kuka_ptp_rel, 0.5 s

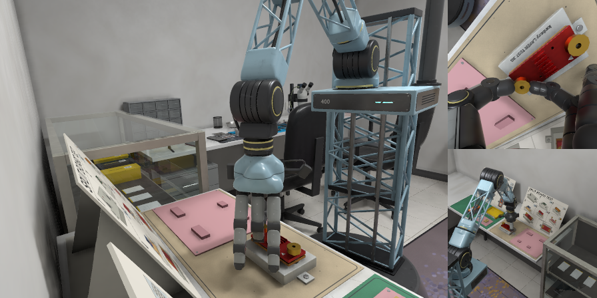R joints -6 53 6 93 -8 34 -21, 770 122 38, 1 0 -100, 80 60 1, 19, tips 0 -23 157, 30 110 169, 0 19 159, -30 109 169. Torso joints 567. Camera 1173 480 357, -64 -73 -24, -74 67 -6

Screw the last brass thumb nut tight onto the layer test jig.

PTP_REL {A1 -7.85, A2 -0.15, A3 -11.13, A4 0.51, A5 15.96, A6 -0.54, A7 36.54}
GRIP(4.0)
SET_index({index_x 0.0, index_y -5.8, index_z 3.3})
SET_ring({ring_x 0.0, ring_y -10.3, ring_z 5.3})
